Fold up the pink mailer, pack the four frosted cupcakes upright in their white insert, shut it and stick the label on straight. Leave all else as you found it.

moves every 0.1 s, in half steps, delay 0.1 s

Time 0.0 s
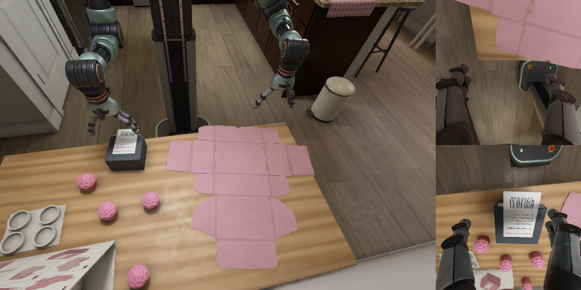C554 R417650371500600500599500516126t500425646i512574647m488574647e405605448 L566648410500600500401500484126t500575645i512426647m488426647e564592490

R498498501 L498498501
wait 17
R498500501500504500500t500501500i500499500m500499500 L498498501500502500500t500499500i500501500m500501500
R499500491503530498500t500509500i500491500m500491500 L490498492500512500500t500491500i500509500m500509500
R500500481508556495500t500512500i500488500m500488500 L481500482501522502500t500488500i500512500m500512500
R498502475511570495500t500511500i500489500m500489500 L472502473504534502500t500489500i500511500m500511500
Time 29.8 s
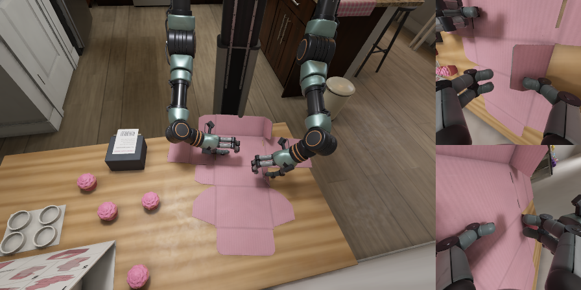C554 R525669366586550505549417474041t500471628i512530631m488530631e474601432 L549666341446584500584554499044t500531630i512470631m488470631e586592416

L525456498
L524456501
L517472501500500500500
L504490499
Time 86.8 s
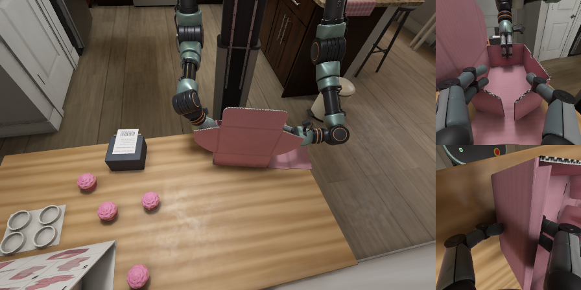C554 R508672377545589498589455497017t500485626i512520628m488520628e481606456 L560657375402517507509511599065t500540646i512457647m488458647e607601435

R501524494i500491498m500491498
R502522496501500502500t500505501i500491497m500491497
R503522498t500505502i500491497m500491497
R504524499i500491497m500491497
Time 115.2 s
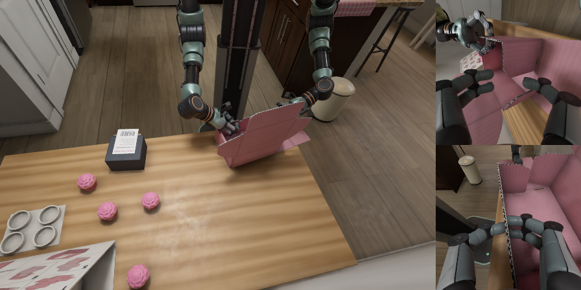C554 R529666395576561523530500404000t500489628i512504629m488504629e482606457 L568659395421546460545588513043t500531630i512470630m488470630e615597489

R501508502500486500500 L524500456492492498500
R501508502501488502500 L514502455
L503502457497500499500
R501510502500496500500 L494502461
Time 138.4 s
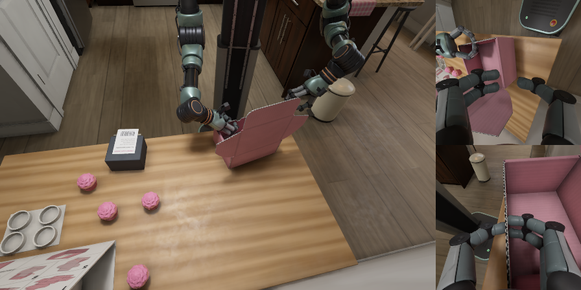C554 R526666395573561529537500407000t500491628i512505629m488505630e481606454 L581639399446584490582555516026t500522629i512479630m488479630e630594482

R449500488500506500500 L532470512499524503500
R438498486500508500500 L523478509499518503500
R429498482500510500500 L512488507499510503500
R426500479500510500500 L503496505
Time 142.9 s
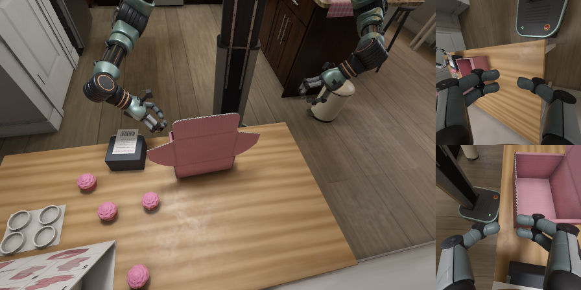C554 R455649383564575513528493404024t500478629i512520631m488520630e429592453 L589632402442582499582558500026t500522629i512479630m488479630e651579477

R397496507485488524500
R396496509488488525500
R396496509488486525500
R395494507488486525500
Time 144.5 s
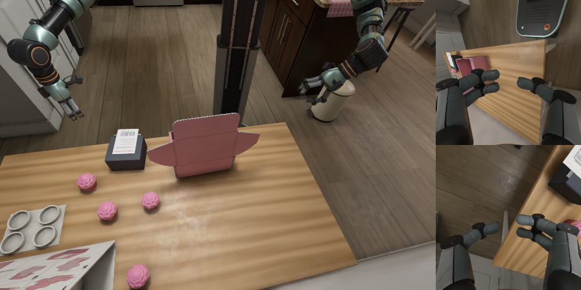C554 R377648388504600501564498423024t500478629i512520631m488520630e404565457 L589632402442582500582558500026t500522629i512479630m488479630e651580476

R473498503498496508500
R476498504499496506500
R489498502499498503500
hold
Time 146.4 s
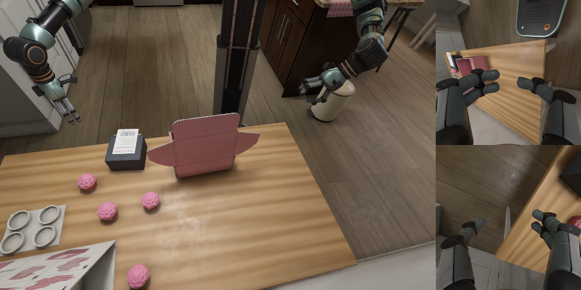C554 R372648389500600501566500425094t500444647i512555648m488555648e404564457 L589632402442582500582558500026t500522629i512479630m488479630e651580476

Rt500487498i500513498m500513498
Rm500507499
hold
hold
B501497503
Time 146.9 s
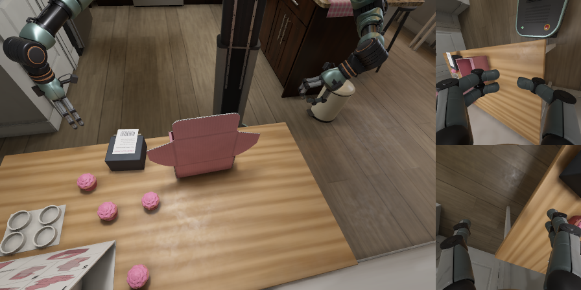C554 R372648389500600501566500425126t500425646i512573647m488574647e404564457 L589632402442582500582558500026t500522629i512479630m488479630e651580476

B504489511
B509478522
B514466533
B519456542
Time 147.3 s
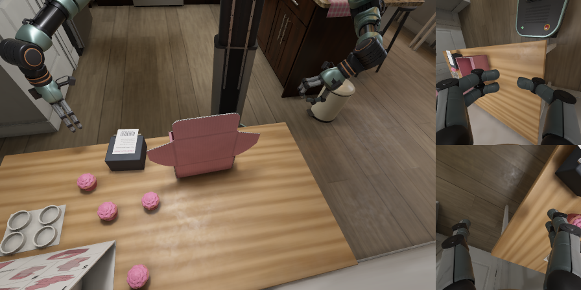C554 R371646380500600500569500428126t500424646i512573647m488574647e397564446 L587632403442581497581558504026t500522629i512479630m488479630e642580480

B522449550
B524445555
B526441559
B526443558
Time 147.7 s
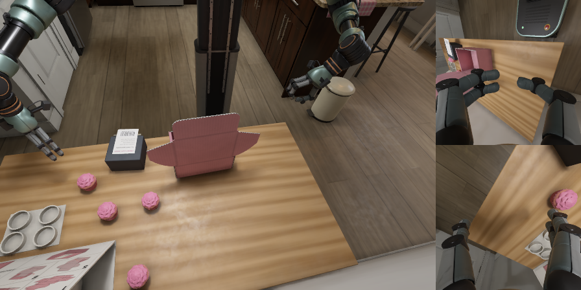C554 R365648349500600500578500438126t500424646i512573647m488574647e384564422 L576632401443582489580558515026t500522629i512479630m488479630e624580485

B525444557
B522450551
B519456544
B514466534
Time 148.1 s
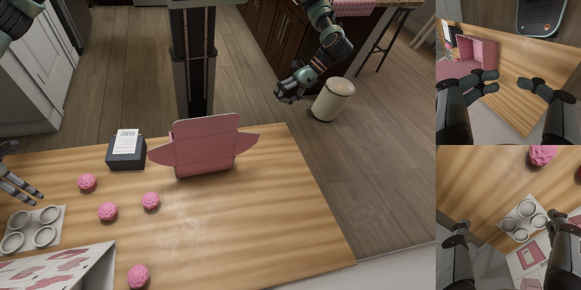C554 R366648308500600501588500453126t500424646i512573647m488574647e370564380 L564632397447582479576557530026t500522629i512479630m488479630e593579489

B510476524
B504489512
hold
hold
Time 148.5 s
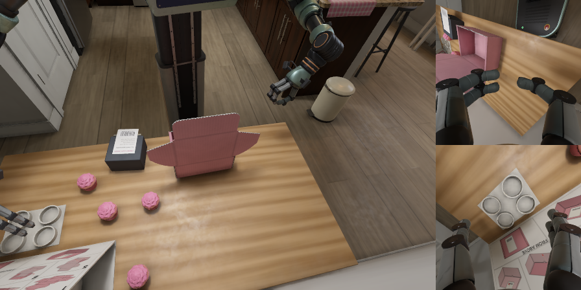C554 R368648294500600501591500458126t500424646i512573647m488574647e368564370 L560632395448582476575557534026t500522629i512479630m488479630e586579489

hold
hold
hold
hold
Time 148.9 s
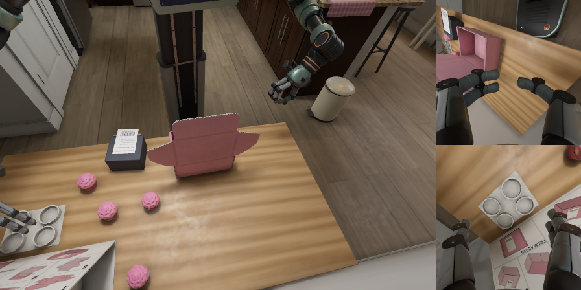C554 R368647296500600501591500458126t500424646i512573647m488574647e369564371 L561632396448582476574558534026t500522629i512479630m488479630e586580489

hold
hold
R502510503t500502500i500498500m500498500
R500526500t500510500i500490500m500490500
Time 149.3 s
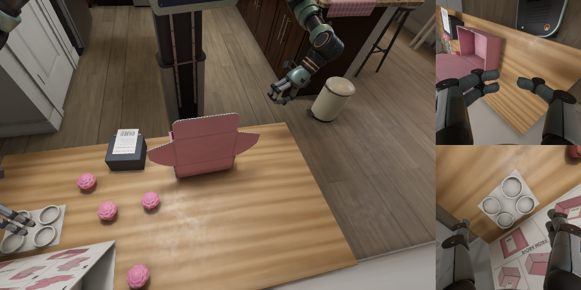C554 R368648295500600501591500458126t500425646i512573647m488574647e369565370 L560632396448582476574558534026t500522629i512479630m488479630e586580489

R501538497t500512500i500488500m500488500
R499540496498500501500t500511500i500489500m500489500
R499542498t500508499i500489499m500490499
R498538501t500507500i500489500m500489500
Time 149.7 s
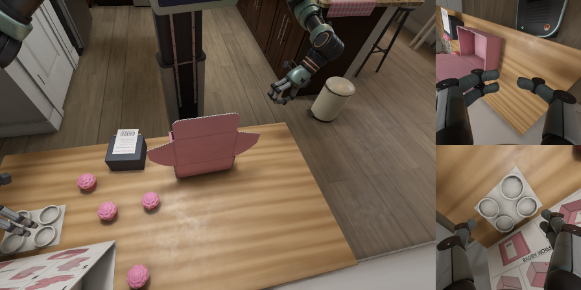C554 R368655294500600501591500458108t500436646i512561647m488562647e374571369 L560632396448582476574557534026t500522629i512479630m488479630e586580489

R499534503t500506500i500496500m500491500
R501530502t500506500i500496500m500495500
R501526502t500501500i500499500m500499500
R501524502t500503501i500492500m500494500
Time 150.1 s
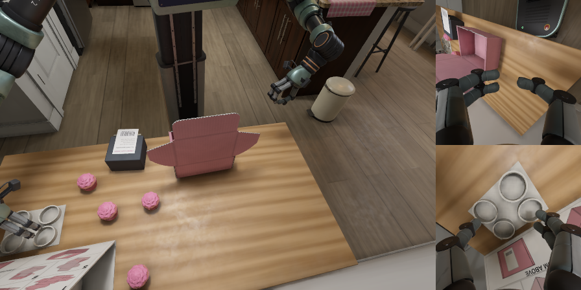C554 R368664294500600500591500458090t500445646i512553647m488551647e380576367 L560632396448582476574558534026t500522629i512479630m488479630e586580489

R499526503t500500499i500498500m500499500
R499526503t500503500i500498500m500498500
R499522503t500514500i500492500m500492500
R501518502t500502500i500501500m500502500
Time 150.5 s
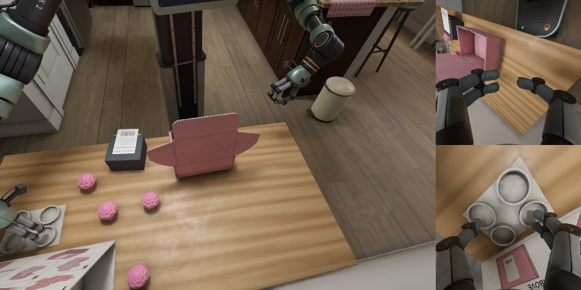C554 R368670294500600500591500458085t500447646i512549647m488549647e384579365 L560632396448582476574558534026t500522629i512479630m488479630e586580489

R501516502m500503500
R501514502t500495499i500505500
R499512503
R501512502
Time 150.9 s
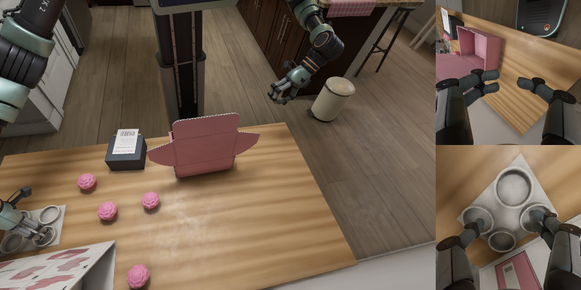C554 R368674294500600500591500458083t500449646i512549647m488550647e387580363 L560632396448582476574558534026t500522629i512479630m488479630e586580489

hold
hold
hold
hold
R498498501
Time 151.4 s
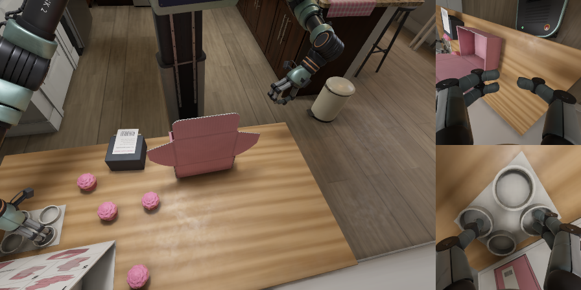C554 R368675294500600500591500458084t500448645i512550647m488550647e388580362 L560632396448582476574558534026t500522629i512479630m488479630e586580489

hold
R498498501
hold
hold
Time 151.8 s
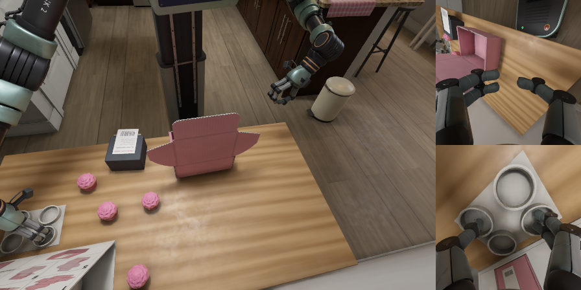C554 R368675294500600500591500458085t500448645i512550647m488551647e388580362 L560632396448582476574558534026t500522629i512479630m488479630e586580489

hold
Rt500511500i500492500m500492500
Rt500515500i500488500m500489500
Rt500513500i500488500m500489500
Rt500506500i500488500m500488500
Rt500508500i500488500m500488500
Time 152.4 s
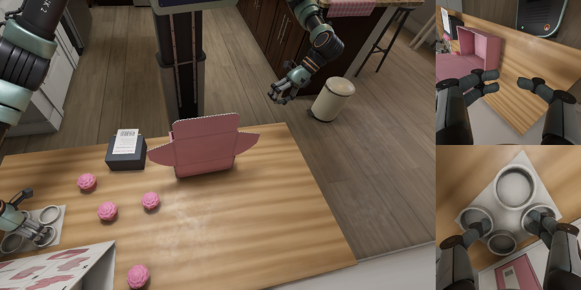C554 R368675294500600500591500458061t500462645i512539647m488541647e388580362 L560632396448582476574558534026t500522629i512479630m488479630e586580489

Rt500506500i500494500m500493500
Rt500505499i500498499m500499499
Rt500509498i500494499m500497499
Rt500513497i500491498m500493498
hold
Rt500514498i500487498m500489499
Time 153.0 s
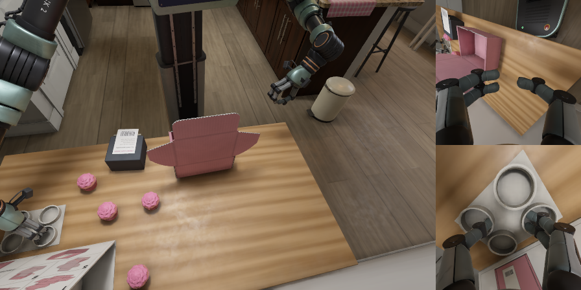C554 R368675294500600500591500458053t500465645i512535647m488535647e388580362 L560632396448582476574558534026t500522629i512479630m488479630e586580489

hold
hold
Rm500490498
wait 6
R501488502
R501478502
R499470503
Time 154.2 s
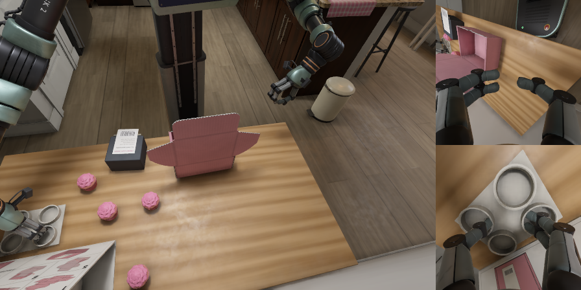C554 R368673294500600500591501458053t500465646i512535647m488535646e387580363 L560632396448582476574558534026t500522629i512479630m488479630e586580489

R499466503
R499458506
R503452508499500498500
R505442511
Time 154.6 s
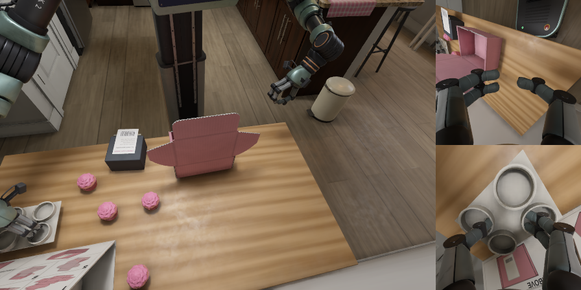C554 R368666295499600500591500458053t500465646i512535647m488535646e382578366 L560632396448582476574558534026t500522629i512479630m488479630e586580489

R507432517497500499500
R510428529
R517434541500500500500
R538458554503502498500
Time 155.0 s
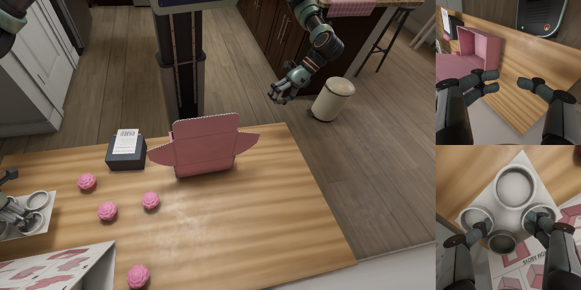C554 R370651300499600498591500458053t500465646i512535647m488535646e365562374 L560632396448582476574558534026t500522629i512479630m488479630e586580489

R562484565507502496500
R573504572508502495500
R575512578511504495500
R573512582512508497500
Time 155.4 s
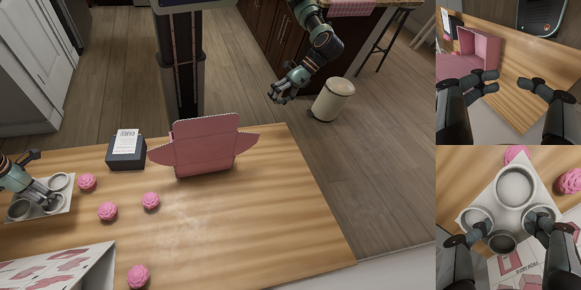C554 R383651313501600503590500457053t500465646i512535647m488535646e361552376 L560632396448582476574558534026t500522629i512479630m488479630e586580489

R569508584512510497500
R568504585511510498500
R566498583507510500500
R568490582504508502500
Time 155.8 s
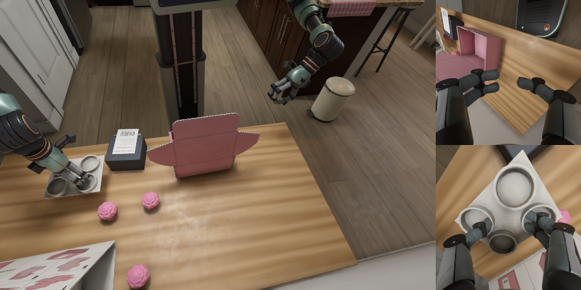C554 R398652331503599511587503451053t500465646i512535647m488535646e359551379 L560632396448582476574558534026t500522629i512479630m488479630e586580489

R571482580498506504500
R576466561485496503500
R579456544478486503500
R570468538484488501500
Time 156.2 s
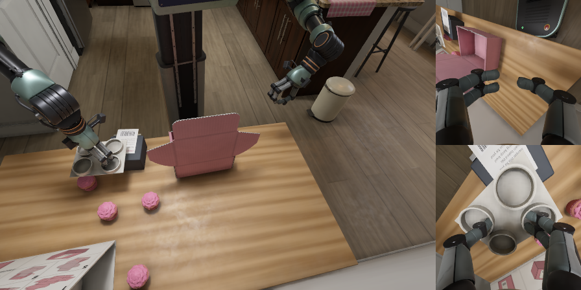C554 R416646346500600502588501452053t500465646i512535647m488535646e358550383 L560632396448582476574558534026t500522629i512479630m488479630e586580489

R560486537493498500500
R552498540499504498500
R553500541502506499500
R556500542503506501500
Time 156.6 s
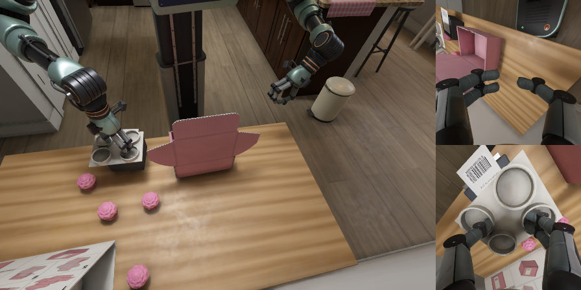C554 R428645354500600499587499451053t500465646i512535647m488535646e368575405 L560632396448582476574557534026t500522629i512479630m488479630e586580489

R558498541501506502500
R556498538500506500500
R551500534
R542500528500504500500
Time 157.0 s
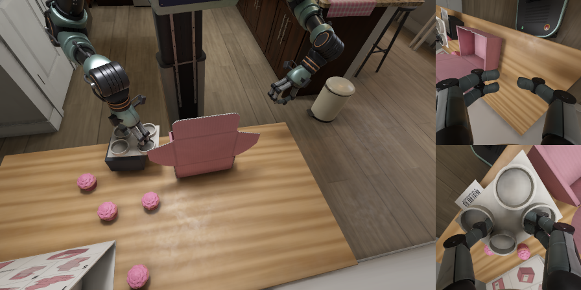C554 R439645361500600500585500448053t500465646i512535647m488535646e386589421 L561632396448582476574558534026t500522629i512479630m488479630e586580489

R531500522500504500500
R528500520500504500500
R529498519500504500500
R520498513
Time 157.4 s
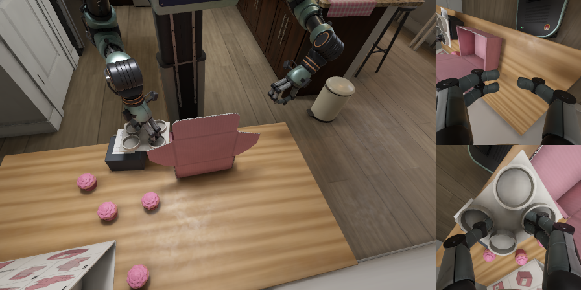C554 R447645366500600500584500445053t500465646i512535647m488535646e414596438 L560632396448582476574558534026t500522629i512479630m488479630e586580489

hold
R500500500
hold
hold
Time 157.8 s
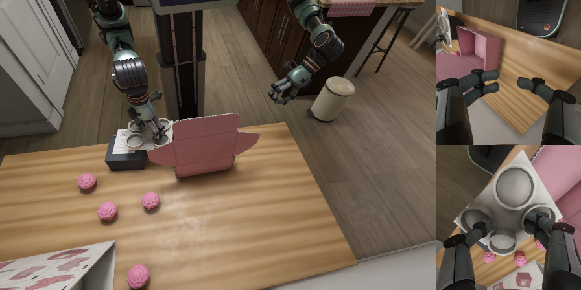C554 R448645367500600500584500445053t500465646i512535647m488535646e417596439 L561632396448582476574558534026t500522629i512479630m488479630e586580489

B501506504
B504519513
B507534525
B509546533
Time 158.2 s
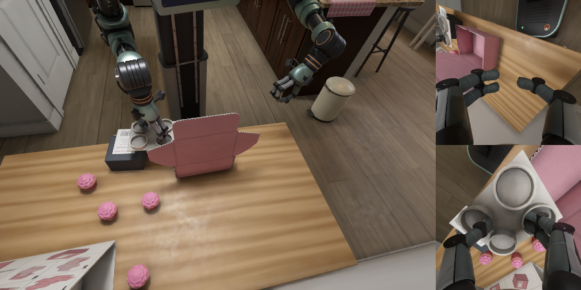C554 R454645367501600500585499447053t500465646i512535647m488535646e420596439 L565631399449582475574557536026t500522629i512479630m488479630e588580492

B510552537
B510550536
B509541530
B506528521
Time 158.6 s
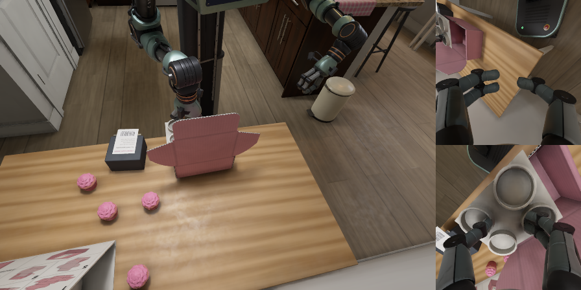C554 R486644371499600500590501457053t500465646i512535647m488535646e442596438 L593632414451581469569558543026t500522629i512479630m488479630e603579508

B502511509
hold
hold
hold
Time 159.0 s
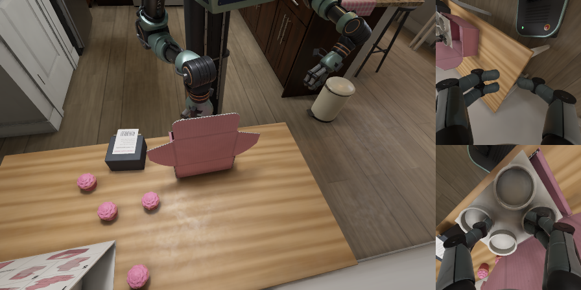C554 R490645371500600500591500459053t500465646i512535647m488535646e448596437 L596631418452582468568557545026t500522629i512479630m488479630e607580514

hold
hold
hold
hold
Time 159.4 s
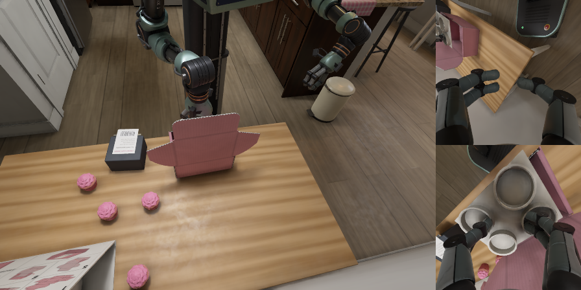C554 R492645372500600500591500459053t500465646i512535647m488535646e449596438 L598632418452582468568558545026t500522629i512479630m488479630e608580514

hold
R501508483
R509518470
R512534471
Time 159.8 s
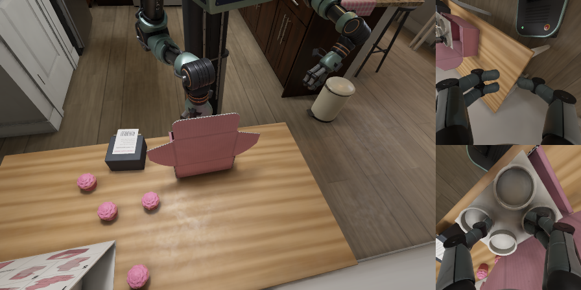C554 R492647368500600500591500459053t500465646i512535647m488535646e449597434 L597632418452582468568558545026t500522629i512479630m488479630e608580514

R508546480
R504552488
R499552496
R498550501
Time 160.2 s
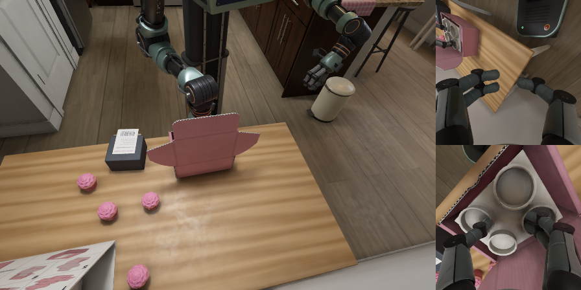C554 R493657365500600500591500459053t500465646i512535647m488535646e449599431 L597632418452582468568558545026t500522629i512479630m488479630e608580514

R498550501
R498548501
R499544498
R499536498
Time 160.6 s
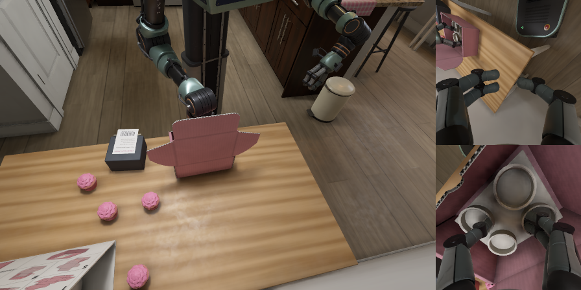C554 R493667365500600500591500459053t500465646i512535647m488535646e450599431 L597632418452582468568558545026t500522629i512479630m488479630e608580514

R498526501
R498518501
R498516501
R498516501
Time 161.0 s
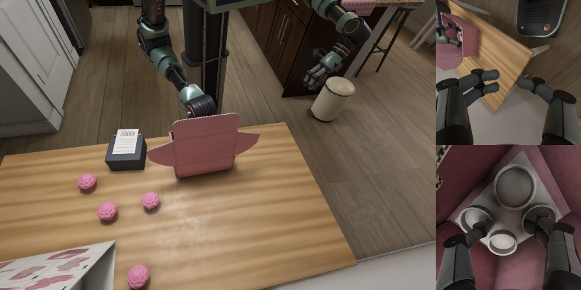C554 R493673365500600500591500459053t500465646i512535647m488535646e450599430 L597632418452582468568558545026t500522629i512479630m488479630e608580514

R498514501
R498508501
hold
hold
Rt500507499i500494500m500496500
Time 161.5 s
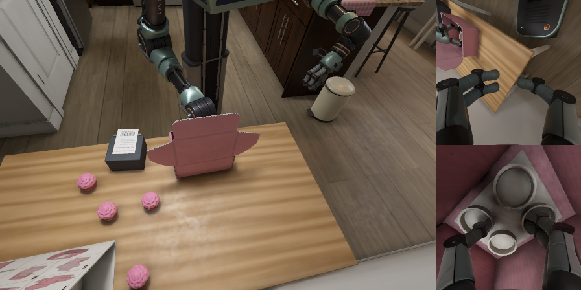C554 R493675365500600500591500459055t500463646i512535647m488535647e451599430 L597632418452582468568558545026t500522629i512479630m488479630e608580514

Rt500499500i500499500m500499500
Rt500498500i500502500m500501500
Rt500497500i500503500m500503500
R497502499t500497500i500504500m500504500
Rt500492500i500509500m500509500
Rt500490500i500514500m500513500
Rt500492500i500514500m500514500
Rt500496500i500512500m500512500
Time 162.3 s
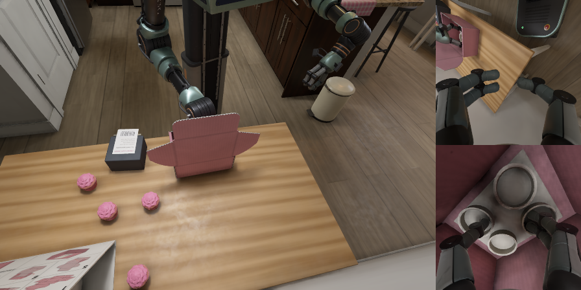C554 R493675365500600500591500459072t500454646i512544646m488544646e450599430 L597632418452582468568558545026t500522629i512479630m488479630e608580514

Ri500508500m500508500
hold
hold
Ri500501500m500501500
Ri500499500m500499500
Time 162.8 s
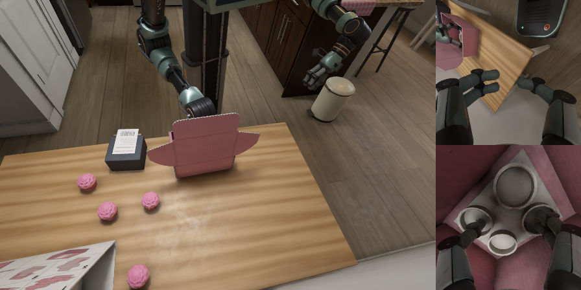C554 R493675365500600500591500459084t500452646i512553646m488553646e450599430 L597632418452582468568558545026t500522629i512479630m488479630e608580514

hold
R500494500i500495500m500495500
R498484501i500495500m500495500
R498474501t500499500i500499500m500499500
R498466501t500505500i500496500m500496500
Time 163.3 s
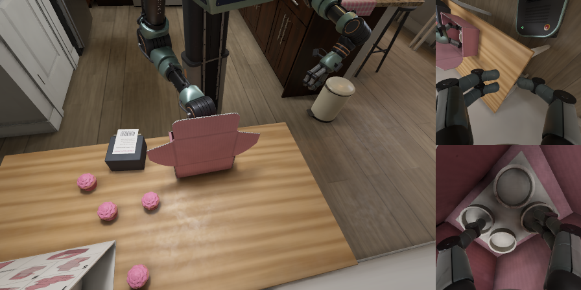C554 R493673365500600500591500459080t500452646i512549646m488549646e450599430 L597632418452582468568558545026t500522629i512479630m488479630e608580514

R498460501t500501500i500498500m500498500
R497452502t500502500i500496500m500496500
R495440503t500498500i500499500m500499500
R493428504
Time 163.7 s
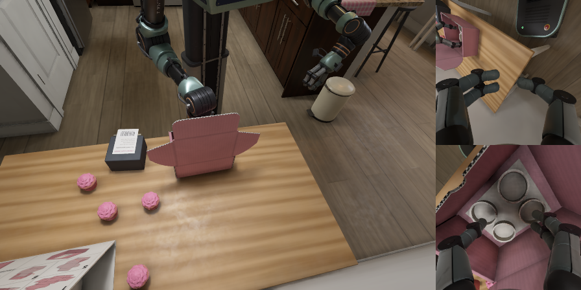C554 R493663366500600500591500459076t500454646i512547646m488546646e449599432 L597632418452582468568558545026t500522629i512479630m488479630e608580514

R472428501499500503500m500501500
R435442495496502508500
R405460490494502513500
R393472486495502518500
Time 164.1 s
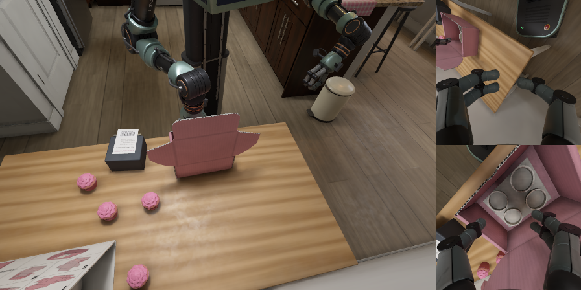C554 R484650365496600497591502458077t500452646i512547646m488547646e439596429 L597632418452582468568558545026t500522629i512479630m488479630e608580514

R391484483494502520500
R393492482494502523500
R392498477495502525500
R396506473495502525500
